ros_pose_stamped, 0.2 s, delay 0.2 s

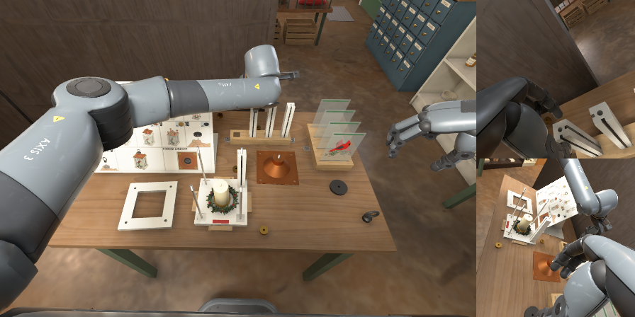R 385 -330 1168, 0 1 -100, 50 86 0, 56, tips 17 10 123, 27 83 125, 6 83 125, -13 40 67. L 708 -40 1029, 0 0 -100, -98 -22 0, 20, tips 17 -21 123, 26 -72 125, 6 -43 75, -13 -40 66. Base. Head 1 53. Camera 125 1 1497, 60 1 -80, 2 -100 0
right_pose: {position: {x: 0.3847, y: -0.3304, z: 1.1677}, orientation: {x: -0.260, y: -0.966, z: -0.003, w: 0.001}}
right_gripper: {position: 0.0563}
right_thumb: {thumb_x: 0.0166, thumb_y: 0.0103, thumb_z: 0.1235}
right_index: {index_x: 0.0269, index_y: 0.0830, index_z: 0.1246}
right_middle: {middle_x: 0.0056, middle_y: 0.0832, middle_z: 0.1246}
right_ring: {ring_x: -0.0131, ring_y: 0.0403, ring_z: 0.0666}
left_pose: {position: {x: 0.7085, y: -0.0399, z: 1.0295}, orientation: {x: 0.780, y: -0.625, z: -0.001, w: 0.002}}
left_gripper: {position: 0.0201}
left_thumb: {thumb_x: 0.0170, thumb_y: -0.0211, thumb_z: 0.1232}
left_index: {index_x: 0.0258, index_y: -0.0718, index_z: 0.1249}
left_middle: {middle_x: 0.0056, middle_y: -0.0435, middle_z: 0.0746}
left_ring: {ring_x: -0.0131, ring_y: -0.0402, ring_z: 0.0665}
base: {forward: 0.0000, left: 0.0000, turn_left: 0.000}
head: {pan: 0.016, tilt: 0.921}

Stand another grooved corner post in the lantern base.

right_pose: {position: {x: 0.3847, y: -0.3305, z: 1.1676}, orientation: {x: -0.260, y: -0.966, z: -0.003, w: 0.001}}
right_gripper: {position: 0.0568}
right_thumb: {thumb_x: 0.0167, thumb_y: 0.0104, thumb_z: 0.1235}
right_index: {index_x: 0.0269, index_y: 0.0832, index_z: 0.1246}
right_ring: {ring_x: -0.0133, ring_y: 0.0403, ring_z: 0.0664}
left_pose: {position: {x: 0.7089, y: -0.0404, z: 1.0140}, orientation: {x: 0.780, y: -0.626, z: 0.000, w: 0.002}}
left_gripper: {position: 0.0121}
left_thumb: {thumb_x: 0.0170, thumb_y: -0.0249, thumb_z: 0.1232}
left_index: {index_x: 0.0255, index_y: -0.0636, index_z: 0.1249}
left_middle: {middle_x: 0.0056, middle_y: -0.0435, middle_z: 0.0747}
left_ring: {ring_x: -0.0131, ring_y: -0.0402, ring_z: 0.0666}
